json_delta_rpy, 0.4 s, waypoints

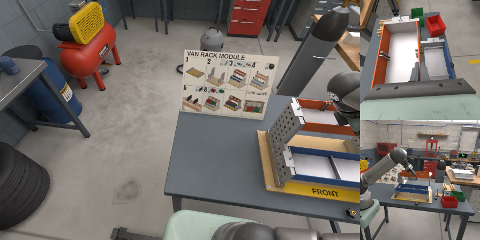R 407 -360 228, 0 -69 -72, -100 -1 0, 3. Base. Camera 8 161 682, 62 9 -78, 14 -99 0

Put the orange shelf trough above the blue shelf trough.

{"arm": {"position": {"x": -0.1, "y": -1.2, "z": -0.3}, "rotation": {"roll": 0.0, "pitch": -0.1, "yaw": -0.4}, "grip": 0.27}, "base": {"forward": 0.0, "left": -0.1, "turn_left": 0.0}}
